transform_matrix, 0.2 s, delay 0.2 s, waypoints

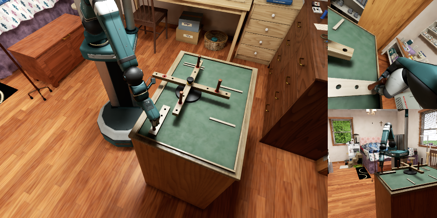R 563 342 84, 1 -1 -100, 83 56 0, 4, tips 15 32 124, 16 58 125, 6 43 71. Base. Camera 1004 405 767, -61 -2 -79, -2 100 -1
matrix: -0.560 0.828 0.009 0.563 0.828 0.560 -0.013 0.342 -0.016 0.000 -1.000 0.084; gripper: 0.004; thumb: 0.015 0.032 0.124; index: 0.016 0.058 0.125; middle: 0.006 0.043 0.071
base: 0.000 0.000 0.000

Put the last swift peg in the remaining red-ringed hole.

matrix: -0.566 0.825 0.015 0.543 0.824 0.566 -0.017 0.341 -0.022 0.003 -1.000 0.124; gripper: 0.000; thumb: 0.017 0.045 0.120; index: 0.018 0.045 0.120; middle: 0.006 0.043 0.068
base: 0.001 0.000 0.000
